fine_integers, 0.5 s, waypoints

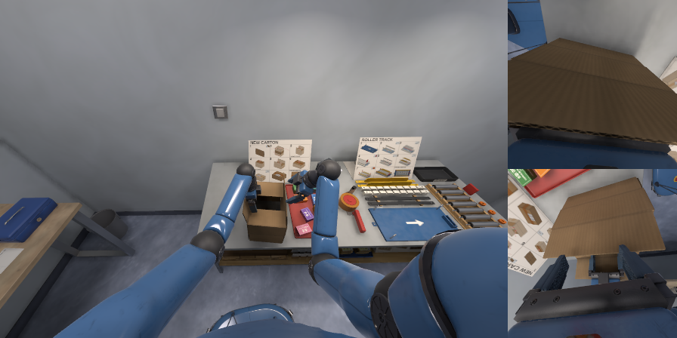R 538 -255 310, 32 38 -87, -92 35 -19, 94. L 583 -97 197, -3 -16 -99, 98 -20 0, 93. Base. Camera 108 -13 932, 69 -12 -72, -17 -99 0
53803,-25546,30984,-15444,21322,1687,9400,58307,-9715,19710,23484,19137,-1908,9343,0,0,0

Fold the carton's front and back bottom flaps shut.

53715,-26099,30831,-15519,21459,1197,9400,58127,-9791,19372,23426,19162,-2057,9360,-2,3,0
